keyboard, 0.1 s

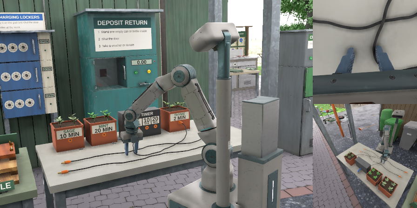R -156 584 1614, -8 98 17, 90 0 44, 42. Base. Camera 602, -1 20 98, 100 4 0

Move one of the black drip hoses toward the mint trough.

> a4 r16 q3 x1
